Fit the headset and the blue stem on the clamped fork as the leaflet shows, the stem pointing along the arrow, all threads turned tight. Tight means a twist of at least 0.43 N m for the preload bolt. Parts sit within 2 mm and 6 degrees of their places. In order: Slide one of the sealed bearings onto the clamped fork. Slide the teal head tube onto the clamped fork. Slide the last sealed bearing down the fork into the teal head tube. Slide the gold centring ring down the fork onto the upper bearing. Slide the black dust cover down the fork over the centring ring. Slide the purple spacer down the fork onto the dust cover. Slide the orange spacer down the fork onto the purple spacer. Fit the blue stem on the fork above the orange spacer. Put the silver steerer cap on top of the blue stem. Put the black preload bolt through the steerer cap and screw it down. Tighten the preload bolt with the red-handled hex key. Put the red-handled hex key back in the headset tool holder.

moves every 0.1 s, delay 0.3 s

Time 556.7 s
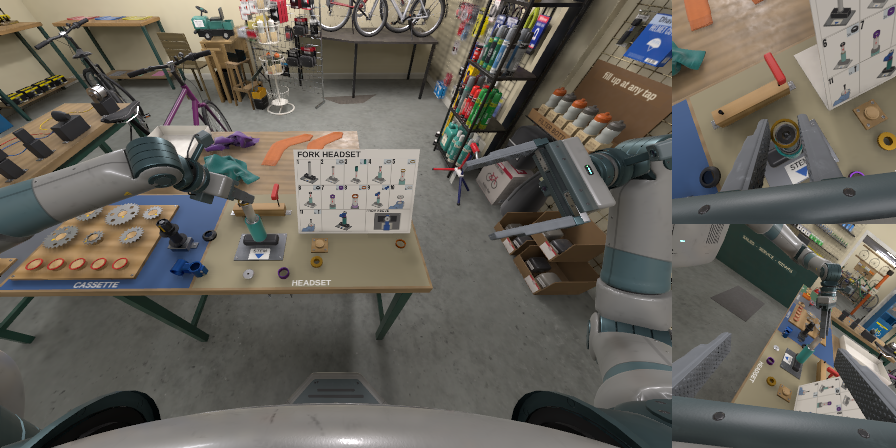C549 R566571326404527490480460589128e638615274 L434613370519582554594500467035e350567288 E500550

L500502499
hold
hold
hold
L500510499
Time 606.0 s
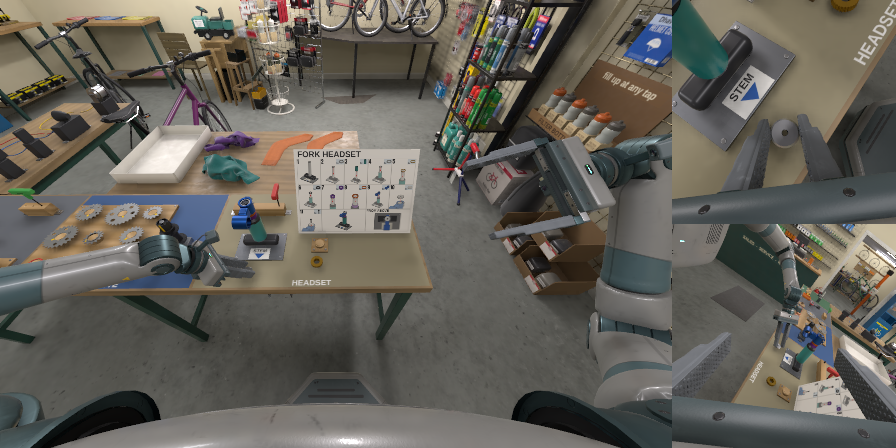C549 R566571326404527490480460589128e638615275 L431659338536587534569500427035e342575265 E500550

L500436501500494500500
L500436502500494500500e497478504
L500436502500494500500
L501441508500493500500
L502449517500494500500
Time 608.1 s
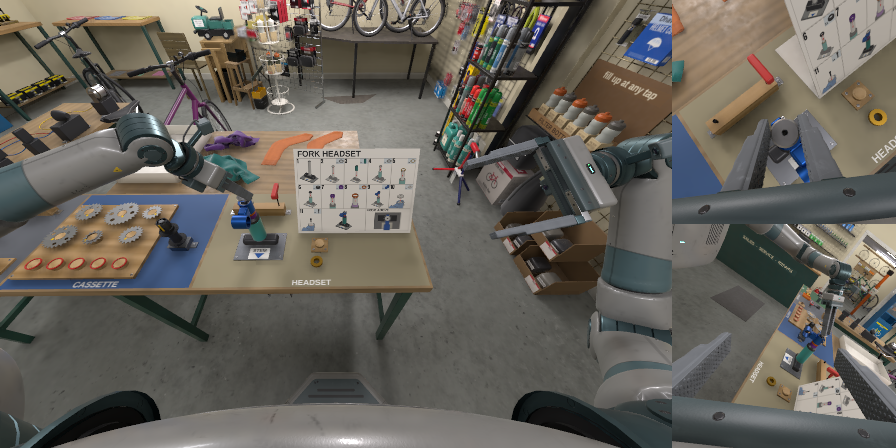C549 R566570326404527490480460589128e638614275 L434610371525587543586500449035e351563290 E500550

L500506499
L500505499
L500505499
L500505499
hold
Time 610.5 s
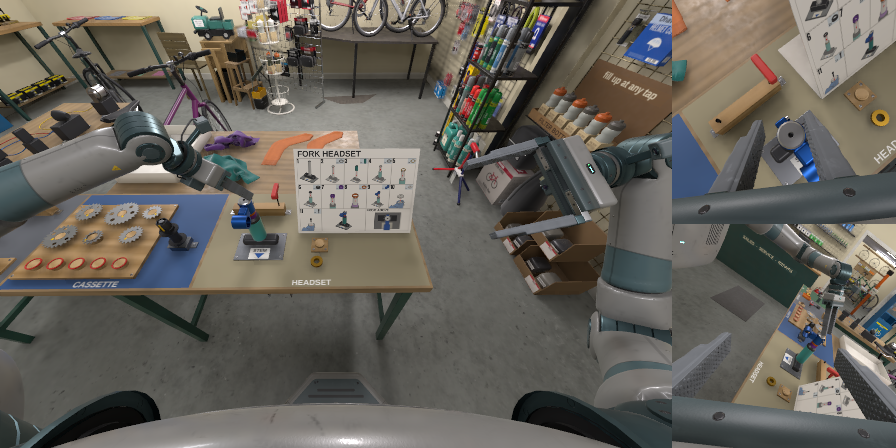C549 R566570326404527490480460589128e638614275 L433608372524587543587500451049e351563290 E500550

L464528543487475505500
L465534540486475504500
L467540537486475503500
L470545533486475502500
L475551527486475501500
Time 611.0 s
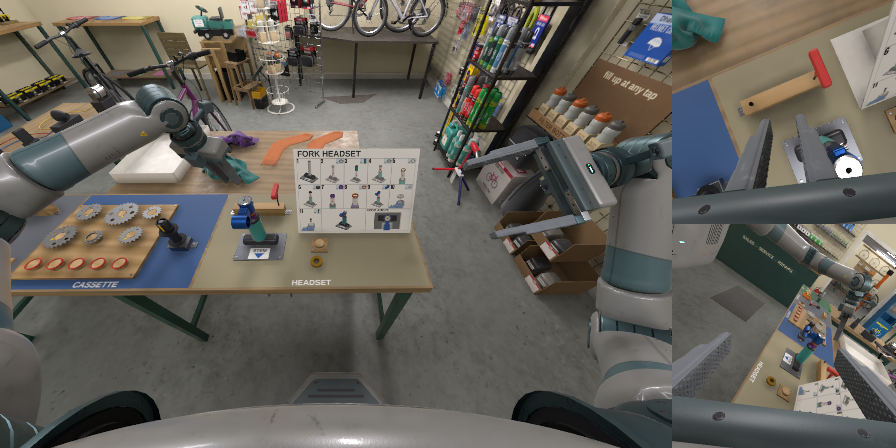C549 R566570326404527491480460589128e638614275 L418613390507595530598499480030e359562302 E500550

L479555522486475500500
L485557515487476499500
L490555509489479499500
L494547503493485499500
L497534500496492500500
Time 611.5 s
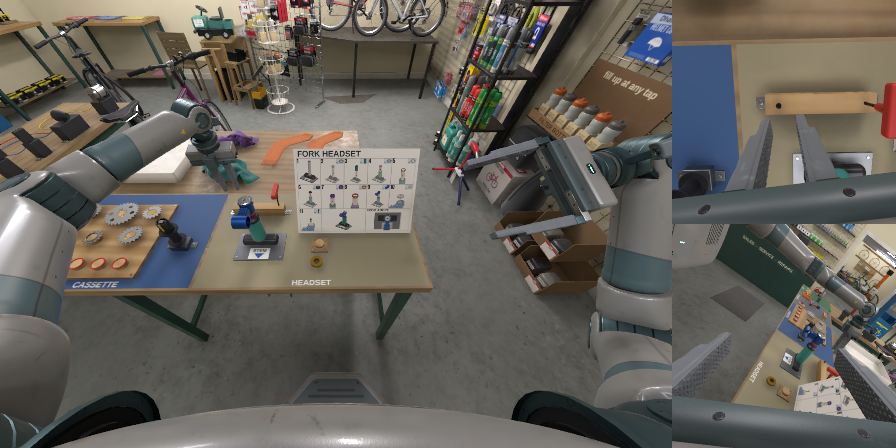C549 R566570325404527491480460589128e638614274 L407634403499600508598499518030e375568316 E500550

L498519499499496500500
hold
hold
hold
L500504499
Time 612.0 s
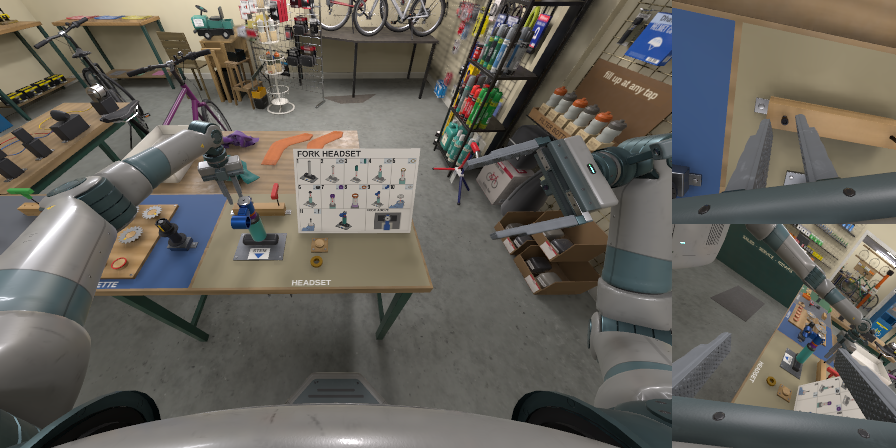C549 R566570325404527491480460589128e638614274 L405651405500600499594500535030e386575322 E500550

L500508499501501500500
L500510498
L500509498
hold
L500502499501500501470
hold
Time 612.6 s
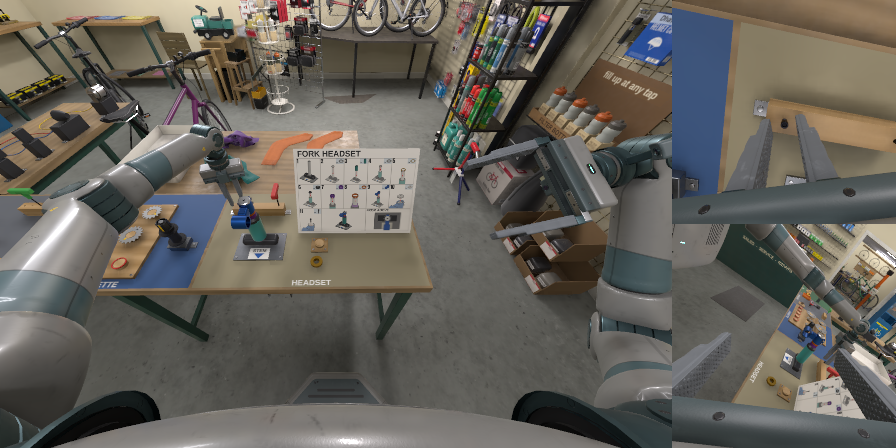C549 R566570325404527490480460589128e638614274 L405653405500600500594500535030e386577322 E500550

L499499499500500500500
hold
L500496499
L500486499
L500473498500499500500
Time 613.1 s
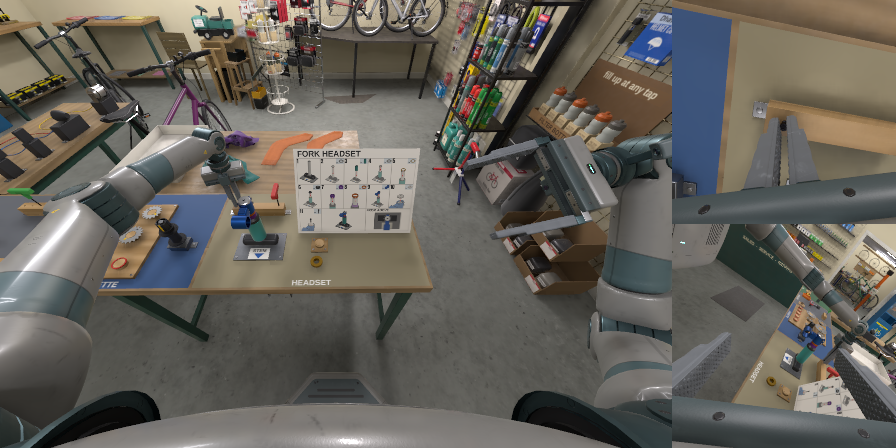C549 R566570325404527490480460589128e638614274 L405655405499600500594500535009e386577322 E500550

L501458495500492500500
L504448490500484500500
L509444481500477500500
L513446473500474500500
L518451465499472499500e480482489
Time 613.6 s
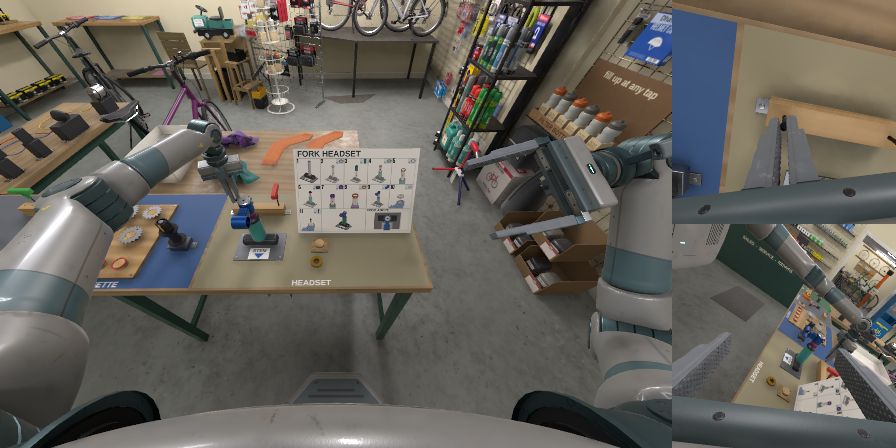C549 R566570325404527490480460589128e638614274 L405647404500600500593500537009e384574321 E500550

L520455461499471499500
L522458457499471499500
L523460455499471500500
L525462454499471499500
L527464455499470499500e490479494
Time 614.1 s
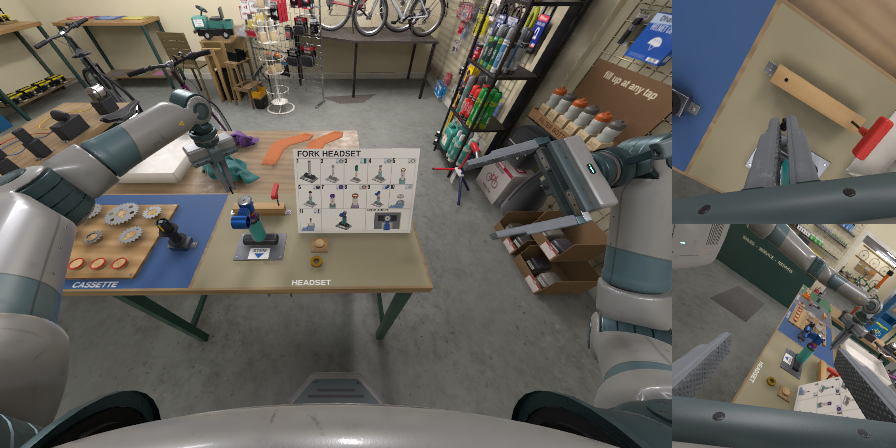C549 R566570325404527490480460589128e638614274 L411625393499600501572500570009e374565316 E500550

L531468457498471499500e495478498
L534474462498474499500e501473503
L533486473498482499500e505481506
L528497485499490500500
L518502494
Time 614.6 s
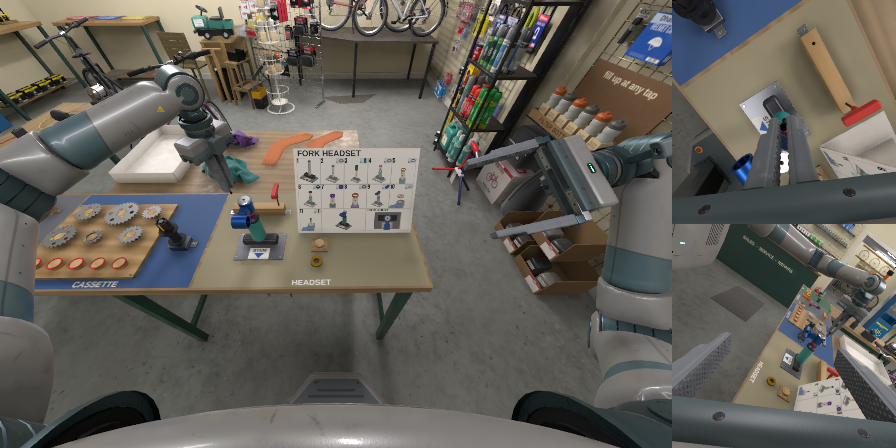C549 R566570325404527490480460589128e638614275 L422608375499600501535499594009e368558312 E500550

L509501498500498500500
L502500499500499499500
hold
hold
hold
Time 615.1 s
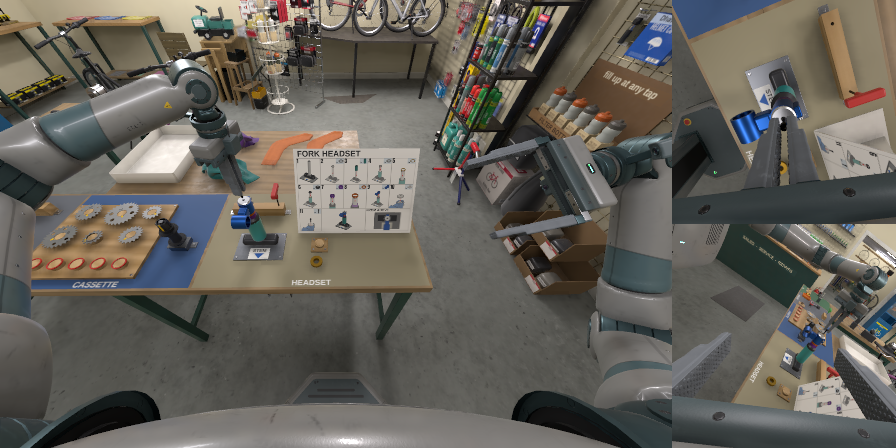C549 R566570325404527490480460589128e638614274 L433605368499600500518500598009e370553314 E500550

hold
L499500499
L498501498
L498502497
L499503497
L499503498
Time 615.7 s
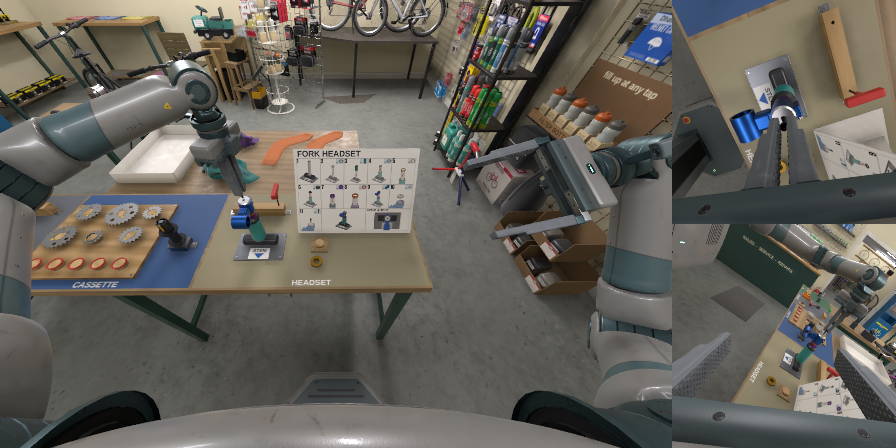C549 R566570325404527490480460589128e638614274 L433606368500600500518500598009e369554314 E500550

L500503499
L500503499
L500504499
L500505498
L500499499
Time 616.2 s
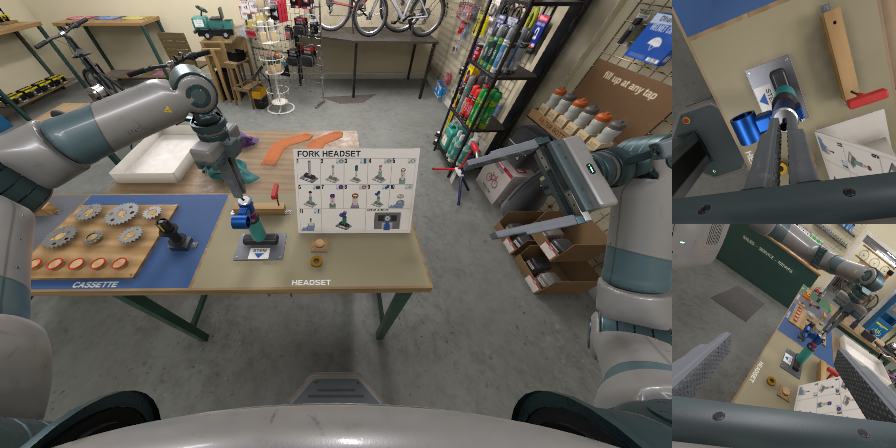C549 R566570325404527490480460589128e638614274 L433607368500600500518500598009e369554313 E500550

hold
hold
hold
hold
hold
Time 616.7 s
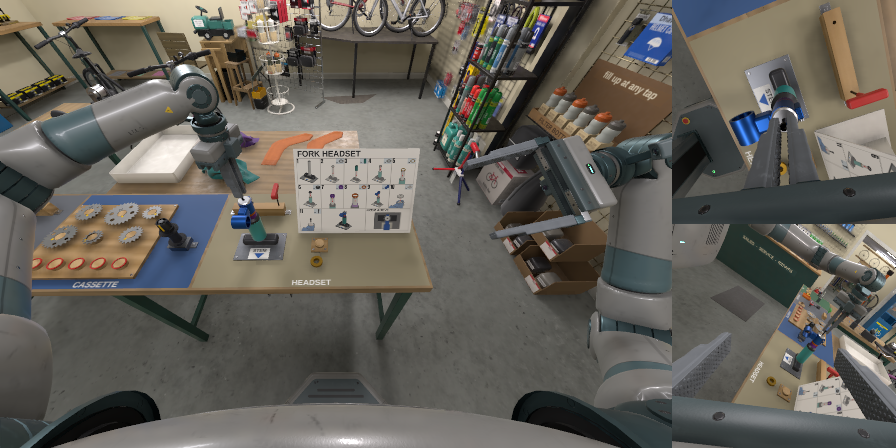C549 R566570326404527490480460589128e638614275 L433607368500600500518500598009e369555313 E500550

L499499498
hold
L499501498
L500502499
L500503499
hold
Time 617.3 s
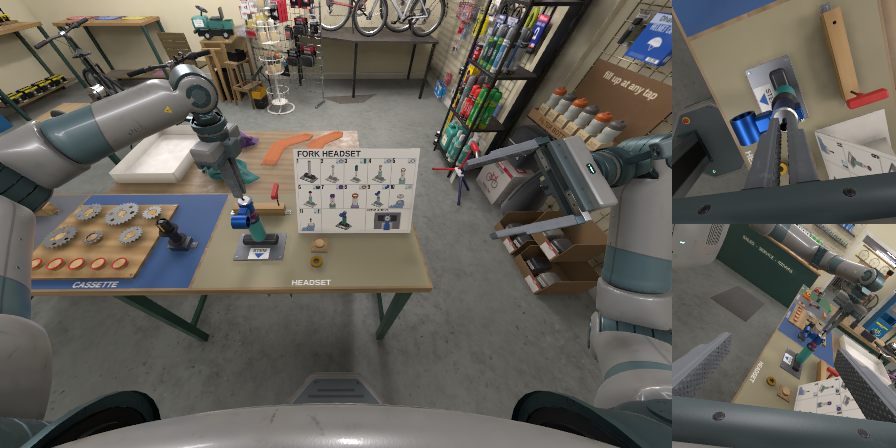C549 R566570325404527490480460589128e638614274 L433607368500600500518500598009e369555313 E500550

hold
L499500498
L499501498
L499502498
L499503499
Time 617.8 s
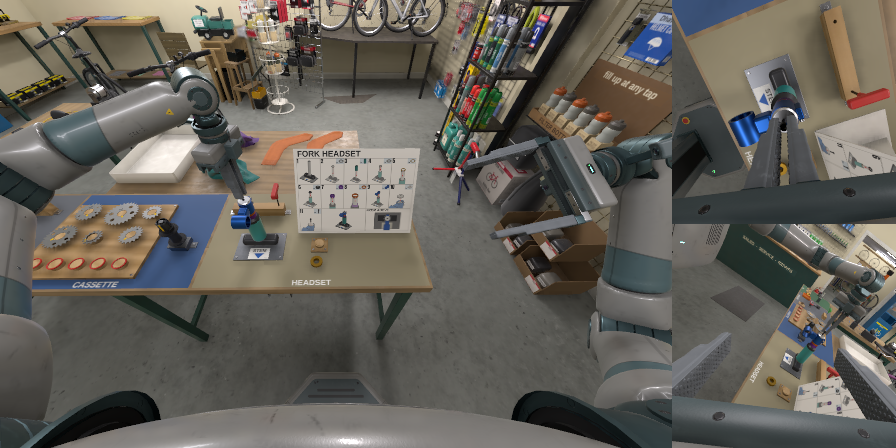C549 R566570325404527490480460589128e638614274 L433608368500600500518500598009e369555313 E500550

L499503499
L499502499
L499502499
L499502499
L499503499
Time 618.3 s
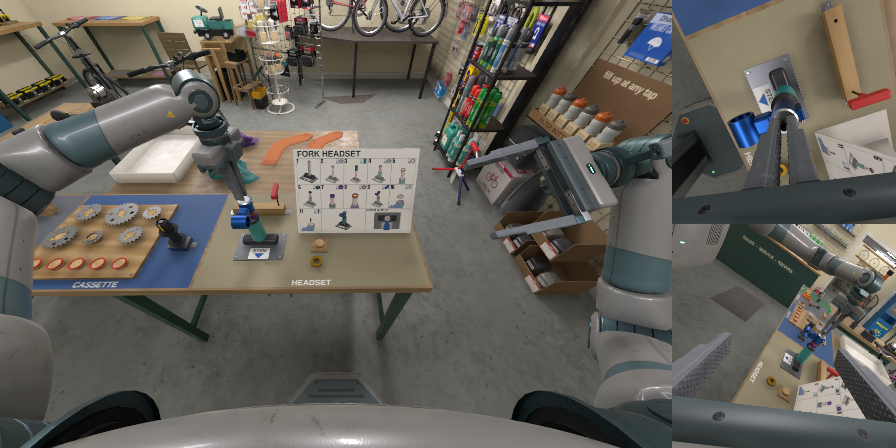C549 R566570325404527490480460589128e638614274 L433610368500600500518500598009e369556313 E500550

hold
L499502499
L499502499
L499503498
L499503498
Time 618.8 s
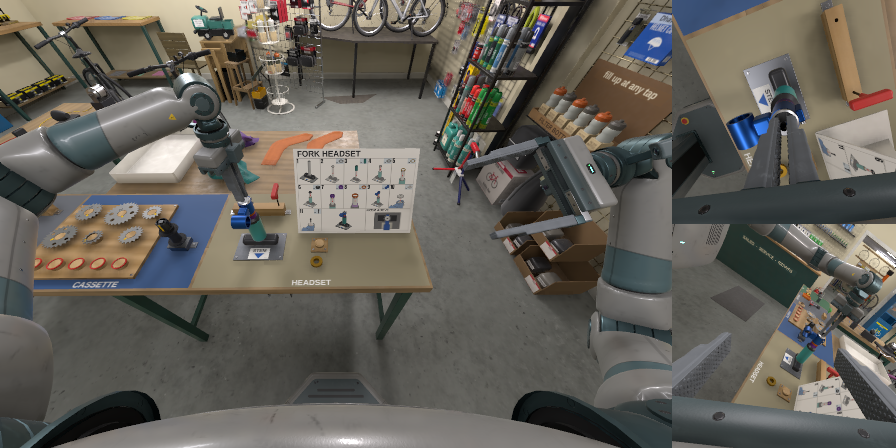C549 R566570325404527490480460589128e638614274 L433611368500600500518500598009e369556313 E500550

L499503498
hold
hold
hold
hold
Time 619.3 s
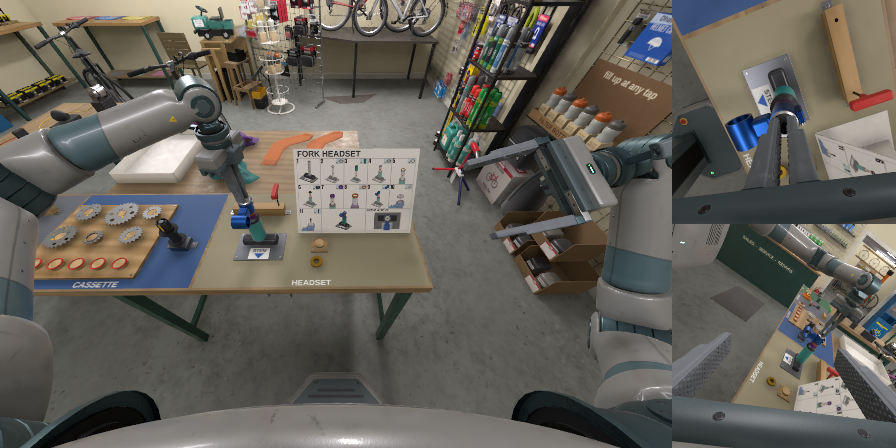C549 R566570325404527490480460589128e638614275 L433612368500600500518500598009e369557313 E500550

L498502498
L499502499
hold
L500502499
L500502498
L500502497
L499502497
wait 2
L498501497
L497502497
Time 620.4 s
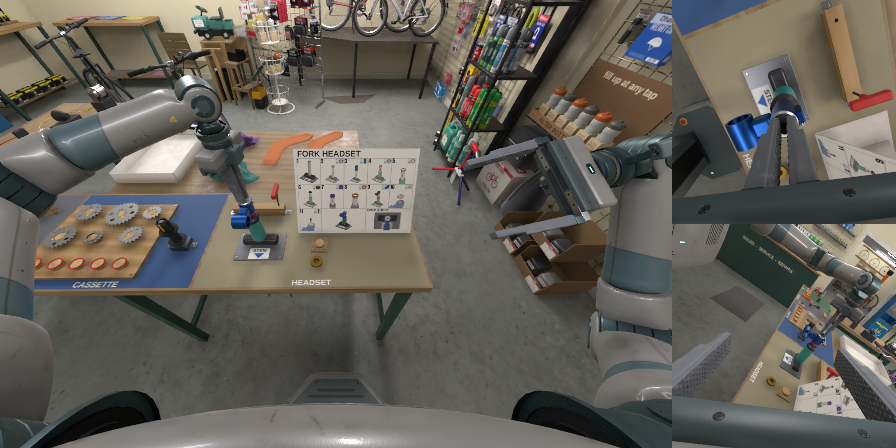C549 R566570325404527490480460589128e638614274 L433612368500600501518499598009e369557313 E500550

L497502498
L498502499
hold
L498502500
hold
L499502500
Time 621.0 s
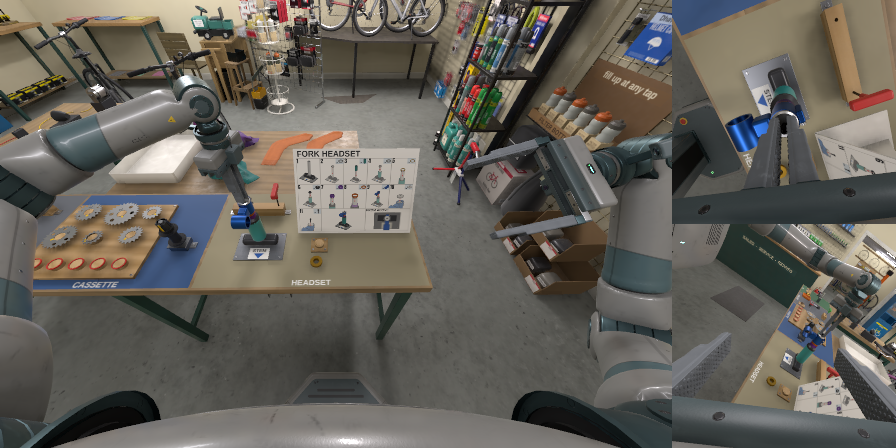C549 R566570325404527490480460589128e638614275 L432612368500600500518500598009e368557313 E500550

L499502500
hold
L498502500
hold
hold
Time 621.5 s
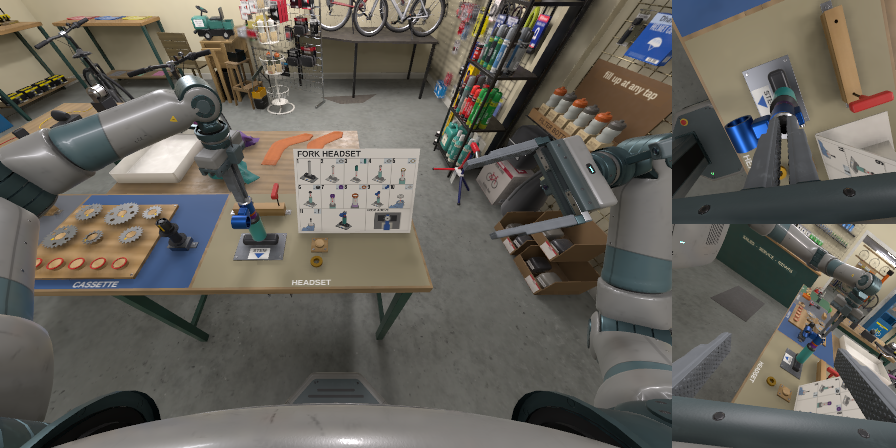C549 R566570325404527490480460589128e638614275 L432612368500600500518500598009e369557313 E500550

L499502499
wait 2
L500502498
hold
L500502498500501500500
hold
L501501498
L501501497
L502502496
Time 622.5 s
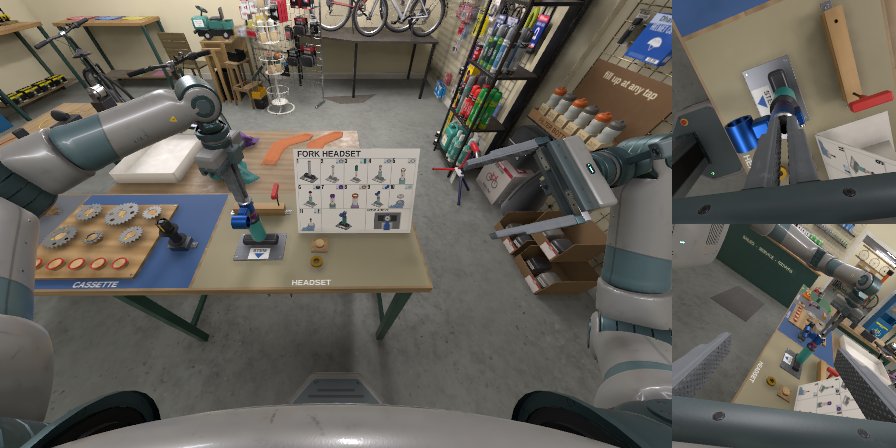C549 R566570326404527490480460589128e638614275 L432612368500600500518500598009e369557313 E500550

L502502495
L502502494
L502501493
L501501494499500500500
L501502495
L500502497
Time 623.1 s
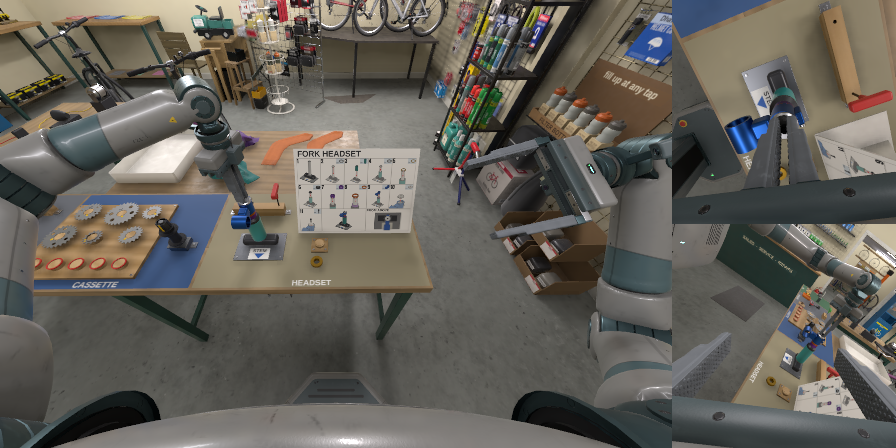C549 R566570325404527490480460589128e638614274 L433612368500600501519499598009e369557312 E500550

L500502498
L499502500
L499502501
L499502502
hold
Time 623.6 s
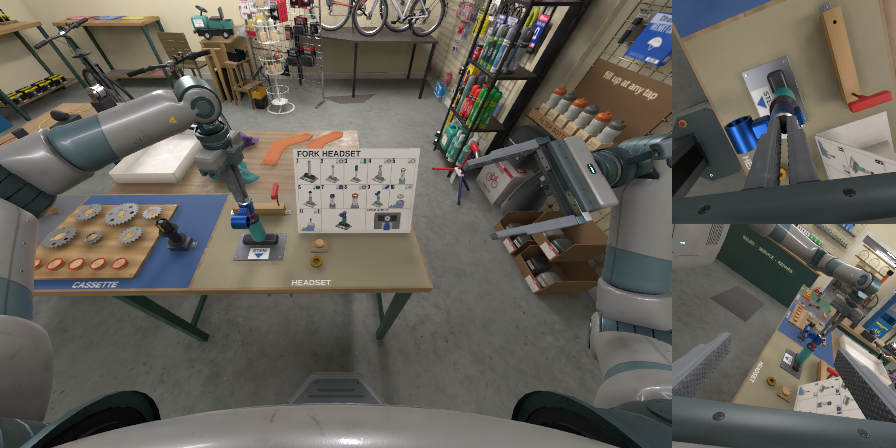C549 R566570325404527491480460589128e638614274 L432612368499600501518499598009e369557313 E500550

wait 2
L499502501
L498502500
L497502501
hold
L496502500
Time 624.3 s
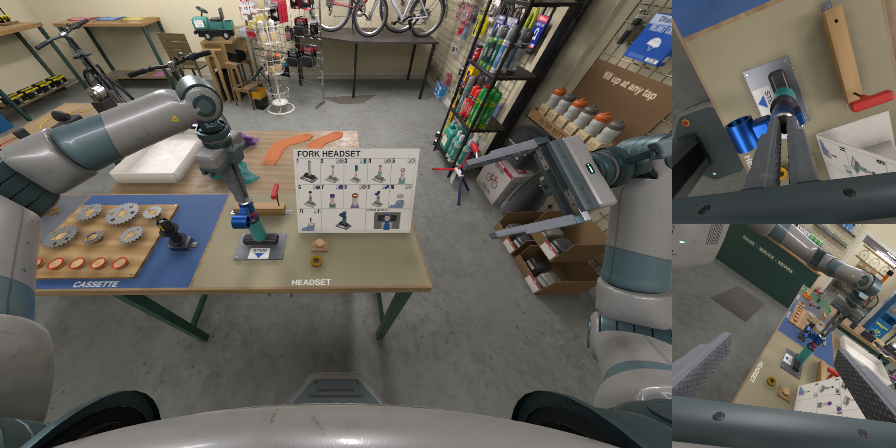C549 R566570326404527490480460589128e638614275 L432612369500600500519500598009e369557314 E500550

L495502500
L494502501
L493502502
L498500499500500500500
hold
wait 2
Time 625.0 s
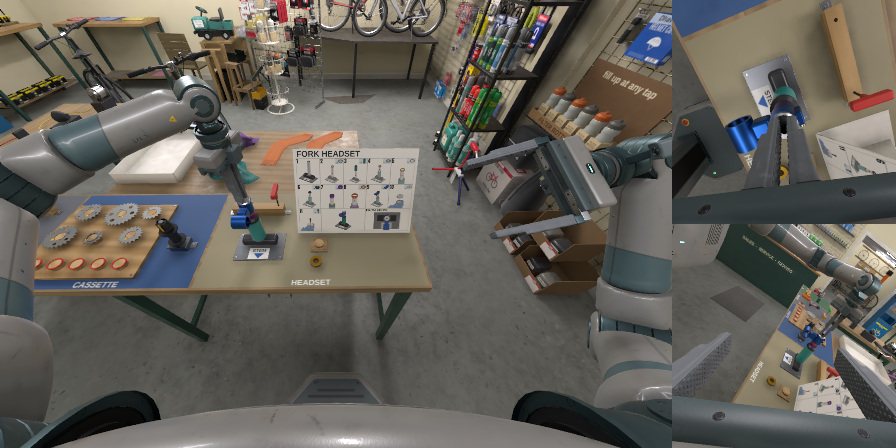C549 R566570326404527490480460589128e637614275 L432612369500600500519500598009e368557313 E500550

hold
L498500499500523500500
L498500499500547500500
L498500499500564500500
L498500498501568500500
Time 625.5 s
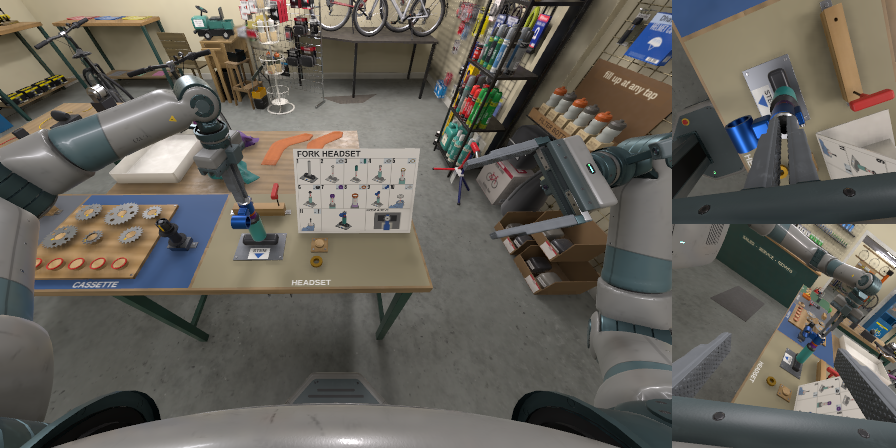C549 R566570325404527490480460589128e638614275 L432612368501600500519500598009e368557313 E500550

L497500498501570500500
L497500497500570500500
L496500497500570501500e502496502
L496500497500570501500
L495499497500570501500
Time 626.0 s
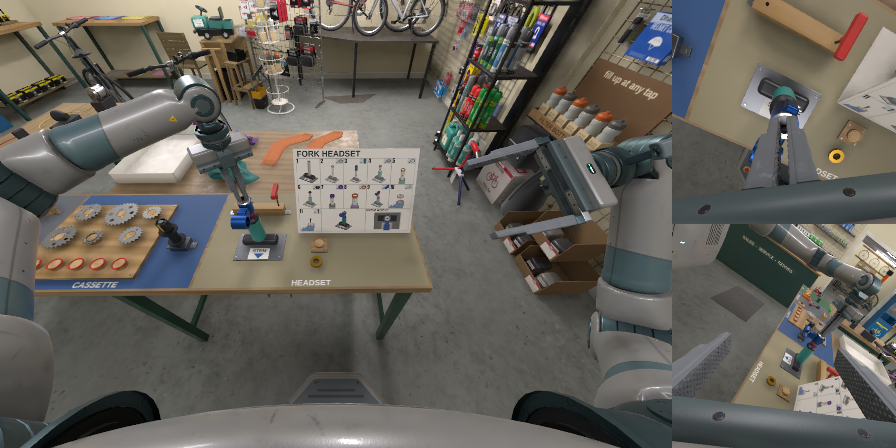C549 R566570325404527490480460589128e638614274 L432612368501600500587499550009e368557313 E500550

L495499497500570501500
L494499497500570501500
L493499497500570501500
L493499498500570502500
L492499498500570502500
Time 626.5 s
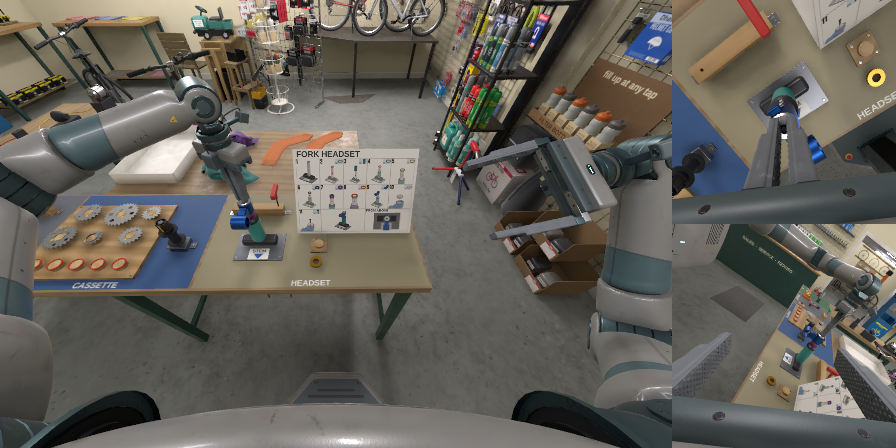C549 R566571325404527490480460589128e637615274 L433612368501600500586499448009e368557313 E500550

L492499499501570502500e502496502
L492499499501569502500e501496501
L492499500501569502500e502496502
L492499500501570502500e502497502
L492499501501570502500e502497502
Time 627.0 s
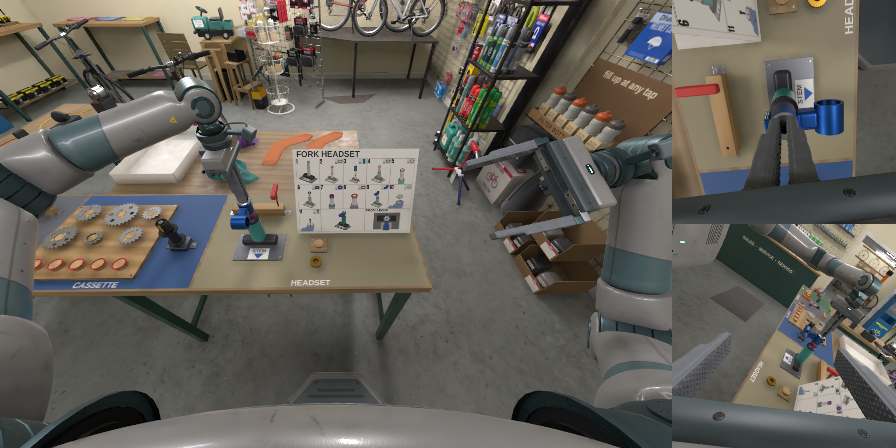C549 R566571325404527490480460589128e637615274 L433612368501600500496500400009e368557313 E500550

L492499501501570502500
L493499502502569501500
L493499502502569501500
L494499502502569501500
L494499502502566501500
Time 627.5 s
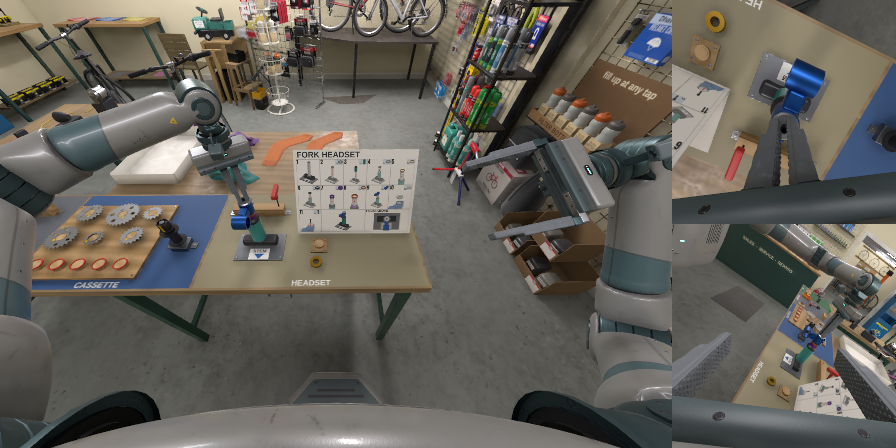C549 R566571326404527490480460589128e637615275 L433613368501600499411501454008e368556313 E500550

L495499502502546501500
L495499502501524501500
L496499502
hold
hold
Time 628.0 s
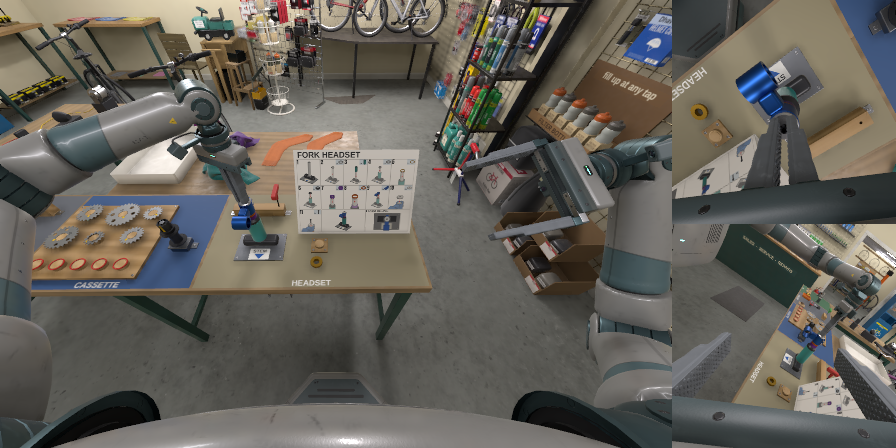C549 R566571326404527490480460589128e637615274 L433613368501600499412502548008e368556313 E500550

L499500499500500500500
hold
hold
hold
L499499499
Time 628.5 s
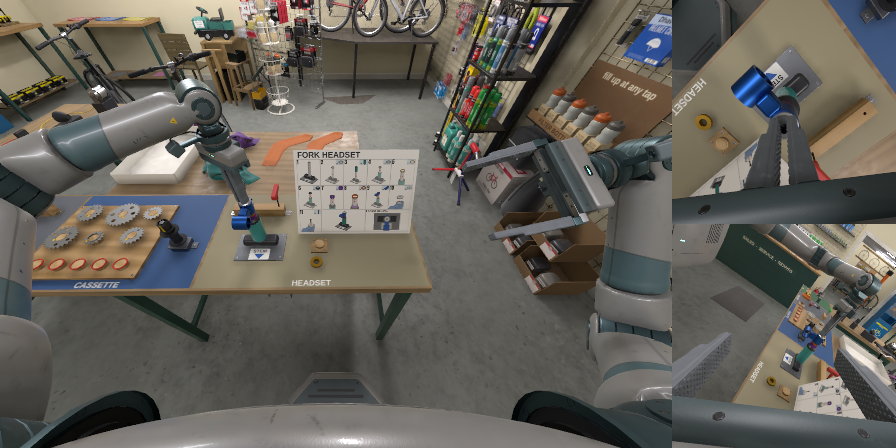C549 R566571326404527490480460589128e637615274 L433613368501600499416502554008e368556313 E500550

hold
hold
hold
L499499499500500500512
hold
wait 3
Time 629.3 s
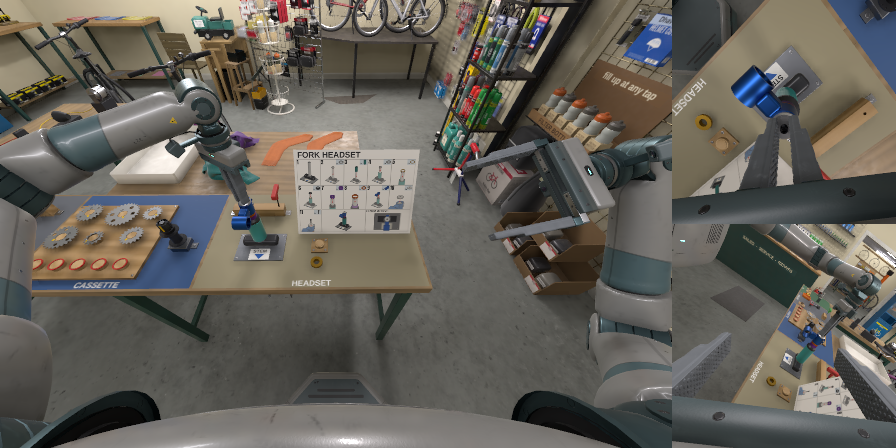C549 R566571325404527490480460589128e638615274 L433613368501600499416502554021e368556313 E500550

L500499500501487501500
L499499501501467501500
L498499501501449501500
L498499501501438500500
L499499500501433500500
L499499499500431500500
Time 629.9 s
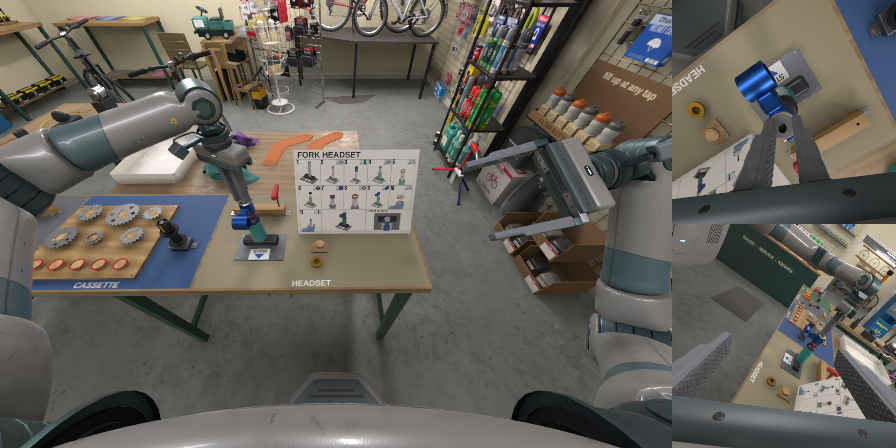C549 R566571325404527490480460589128e638615274 L433613368500600500406500533020e369556313 E500550

L500500498500431500500
L500500499500431500500e501500501
L500500499500430500500
L500499499500430500500
L500499498500430500500
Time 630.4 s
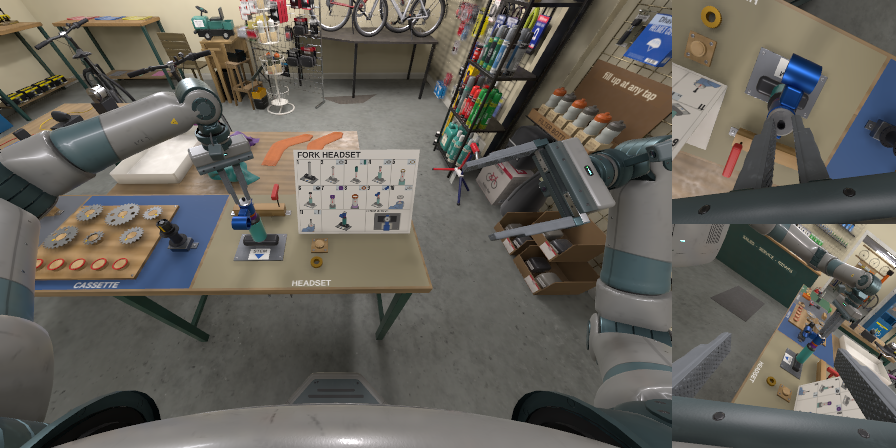C549 R566571325404527490480460589128e638615274 L432613368500600500422500437020e369558313 E500550

L499499498500430500500
L499500498500430499500
L500500498501430499500
L500499499501430500500e501500501
L500499499500431500500
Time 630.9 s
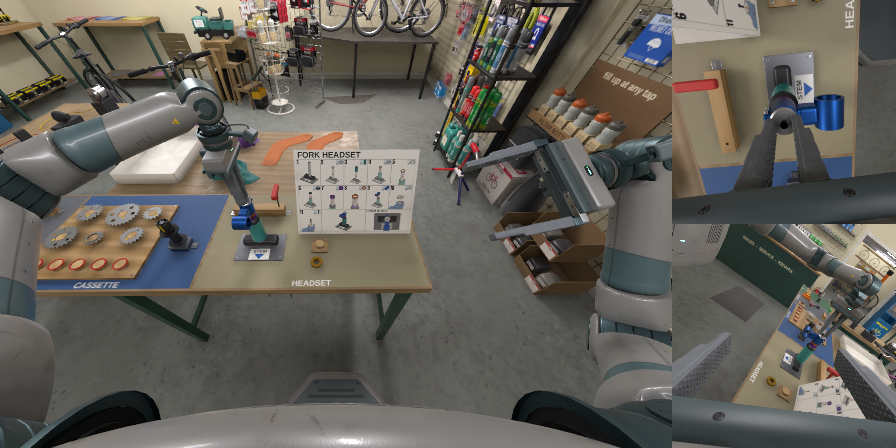C549 R566571325404527490480460589128e638615274 L432613368499600500518500402020e369558313 E500550

L500499499500431500500
L500499498500430500500
L500499498500430500500
L500499499500430500500
L500499499500430500500
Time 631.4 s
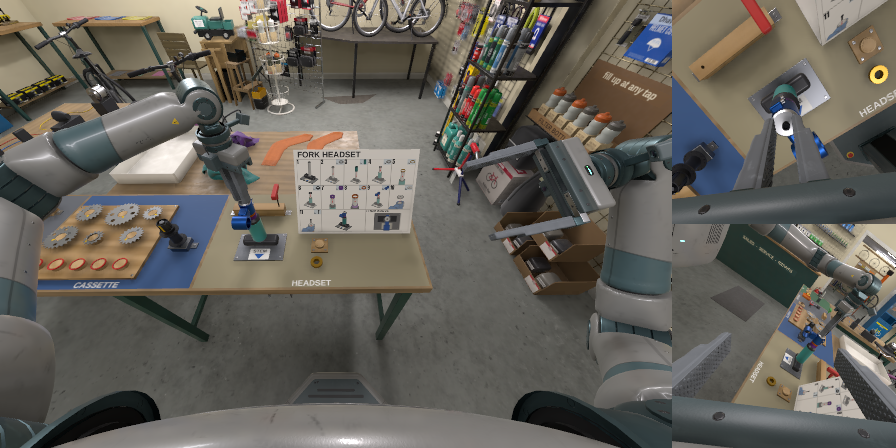C549 R566571325404527490480460589128e638615274 L432613368500600500595500467020e369558313 E500550

L500500499500430500500
L499500498500430500500e500501500
L499500498500437500480
L499499499500459500500
L500499499500480500500
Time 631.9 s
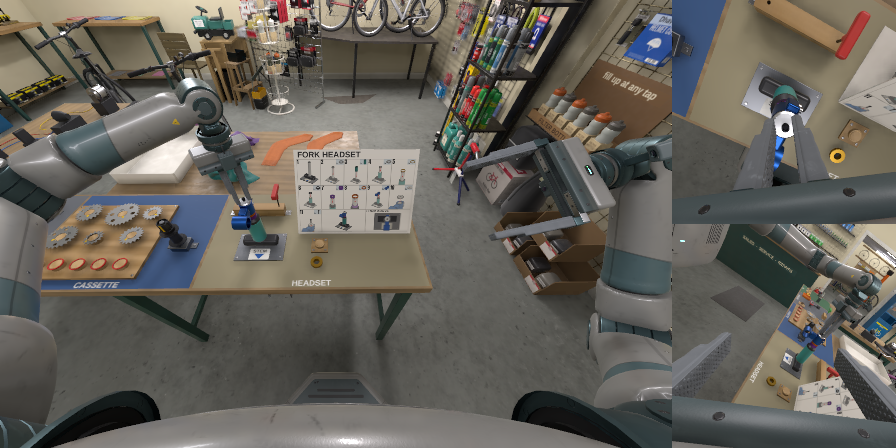C549 R566571325404527490480460589128e638615274 L433613368500600500574500567020e369560313 E500550

hold
L499499498500506500500e502494502
L499499498500529500500e501487502
L499499498500551500500
L499499497500565500500
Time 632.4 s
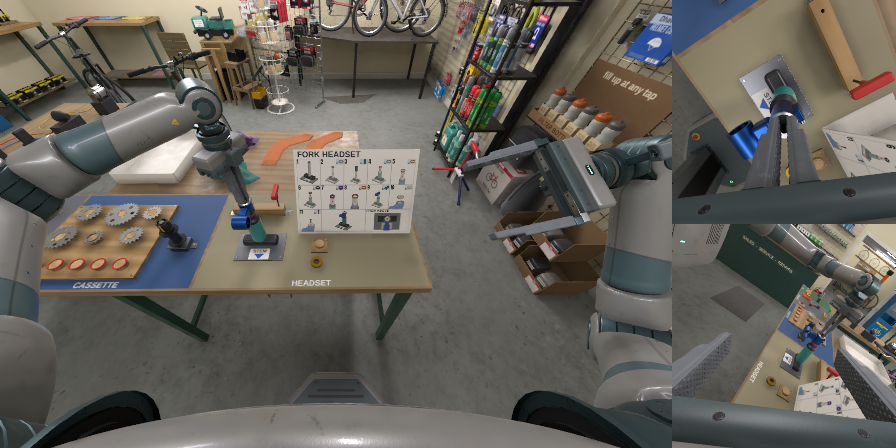C549 R566571325404527490480460589128e638615274 L433613368500600500535500594009e369560313 E500550

L499499497500569500500
L499499497500570500500
L498499497500571500500e502497502
L498499497500571501500
L498499496500571501500
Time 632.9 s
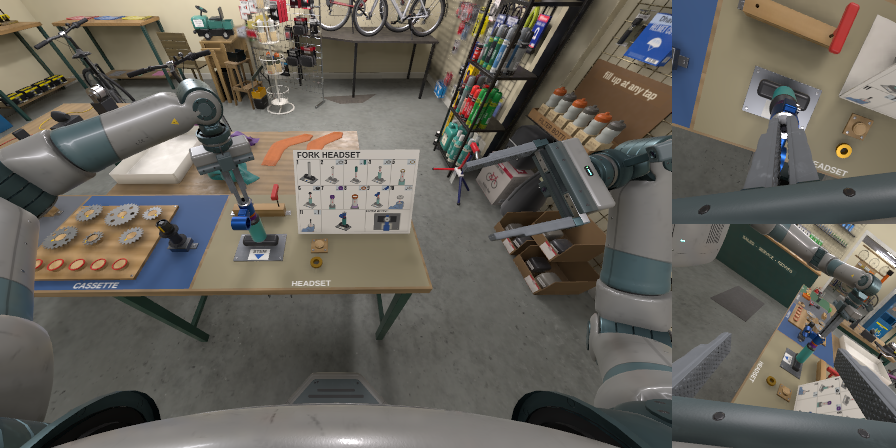C549 R566571325404527490480460589128e638615273 L433613368500600500591500540009e369557312 E500550

L497499496500571501500
L497499497499571501500
L496499497499571501500
L496499497500571501500
L496499497500571501500e501497501
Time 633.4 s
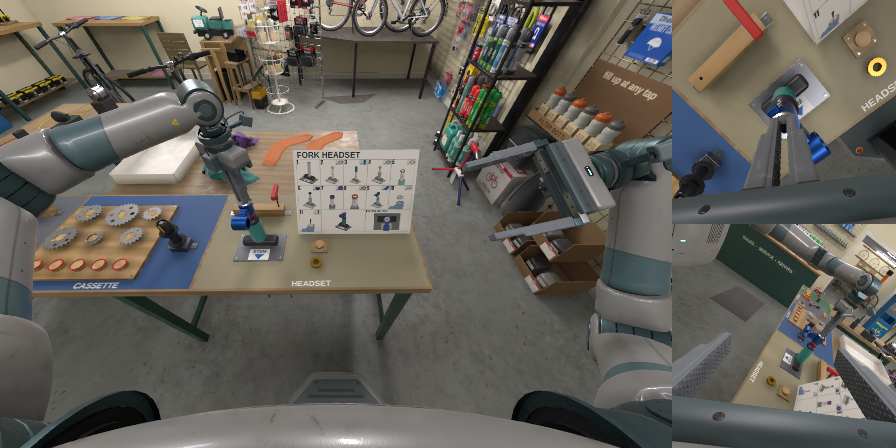C549 R566571325404527490480460589128e637615273 L433613368500600501580500440009e368556312 E500550

L496499498500571501500e502495502
L495499498500571501500
L495499498500571501500
L495499499500571501500
L496499499500570501500
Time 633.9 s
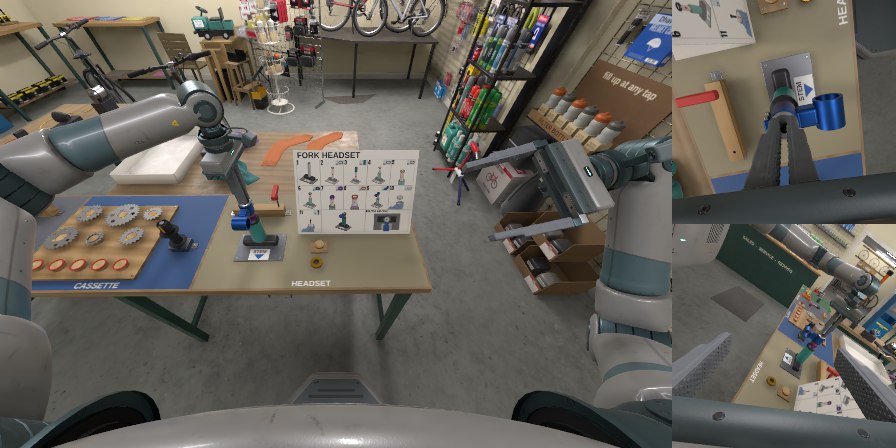C549 R566572325404527490480460589128e637615274 L433614368501600501485501401009e368556313 E500550

L496499500501570501500
L496499500501571501500
L496498500501571501500
L497498500501571501500
L497498500501565501500e502497502
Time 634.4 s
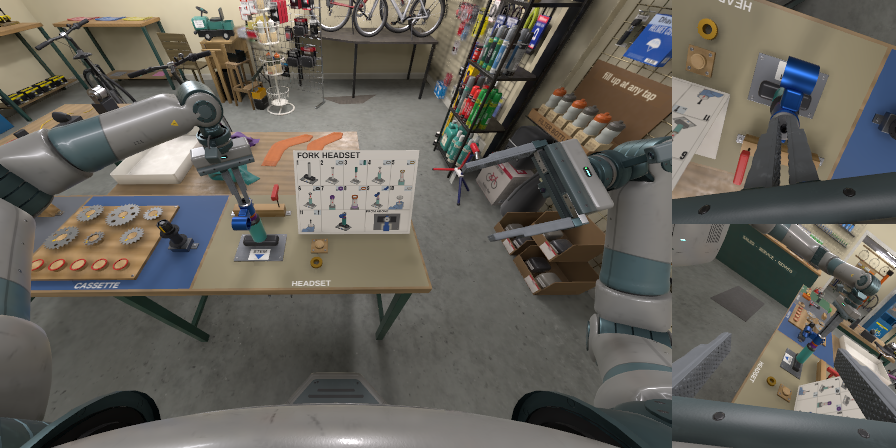C549 R566572325404527490480460589128e637615274 L433614368501600500406501465009e368556313 E500550

L497498500501545501500
hold
L498498500
hold
hold
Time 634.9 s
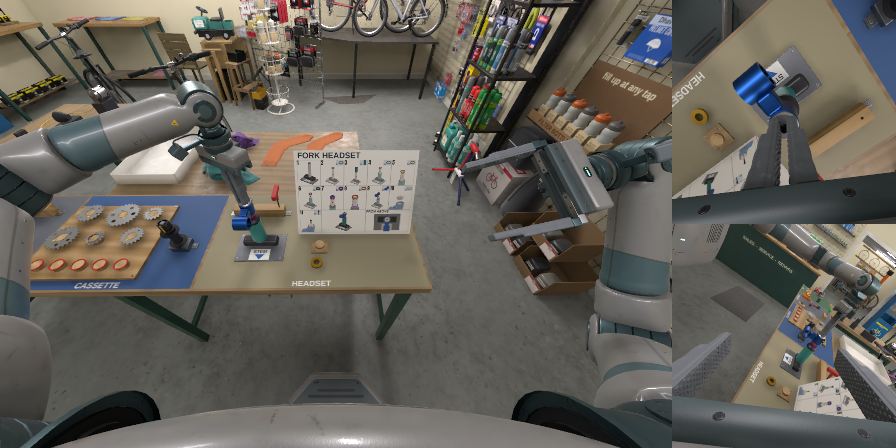C549 R566572325404527490480460589128e637615274 L433614368501600500414501551009e368556313 E500550

L499499499500500500500
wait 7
L499499499500500500511
hold
L500499499500499500500
L500499499501484500500
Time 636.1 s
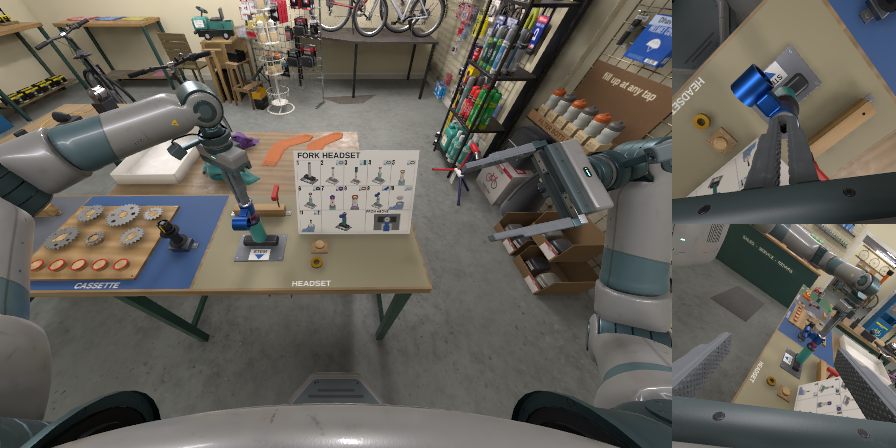C549 R566572325404527490480460589128e637615274 L433614368500600500415501553009e368556313 E500550

L499499499501461500500
L499499499500443500500
L499499500500434500500
L499499500500431500500
L499499499500430500500
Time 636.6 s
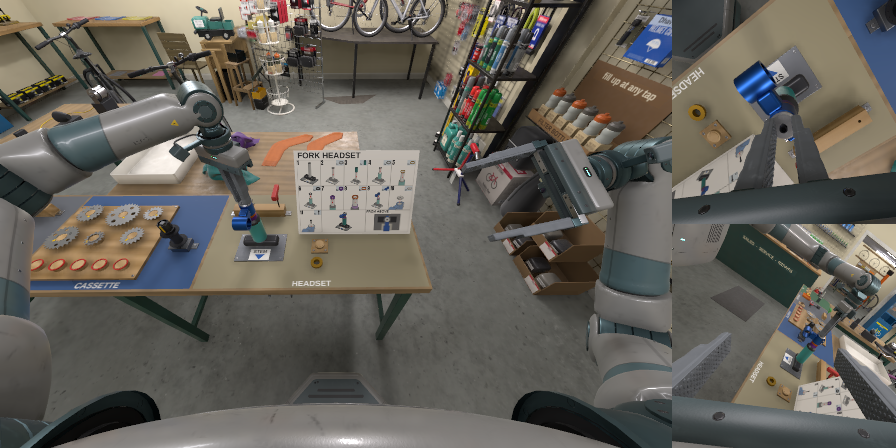C549 R566572325404527490480460589128e638615274 L433614368500600500407500537020e368556312 E500550

L499499499500430500500e501499501
L499499498500430500500
L500499499500430500500
L500499499500430500500
L500499499500430500500
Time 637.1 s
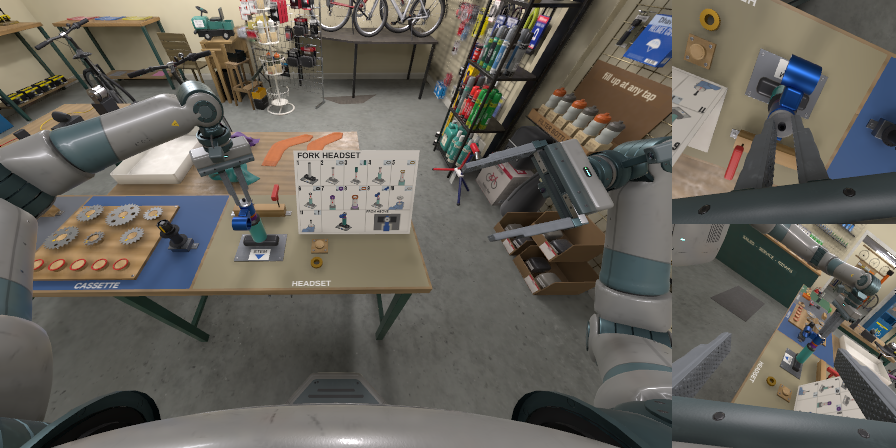C549 R566572325404527490480460589128e638615274 L433614368500600500421500439020e368557313 E500550

L499499499500430500500
L499499499500430500500
L499499498501431500500e501500501
L500499498501431500500
L500499498500430500500
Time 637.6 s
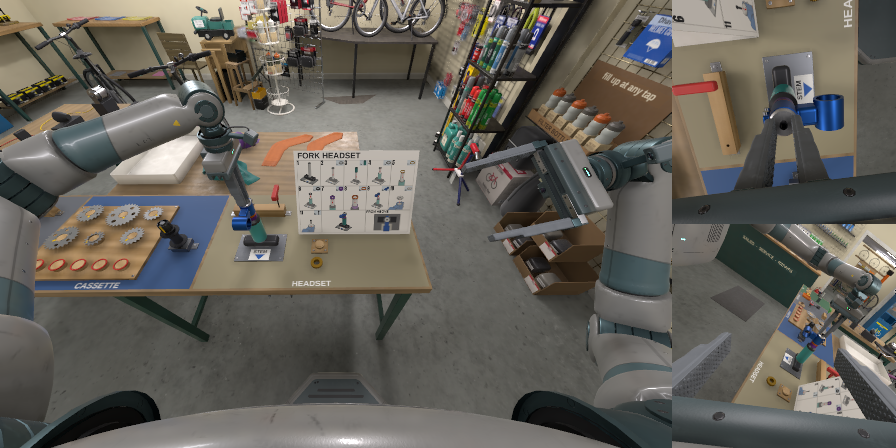C549 R566572325404527490480460589128e638615274 L433614368499600500516500401020e369557313 E500550

L500499499500430499500
L500499499500430500500
L499500499500430500500
L499499499500430500500e500500500
L499499499500430500500
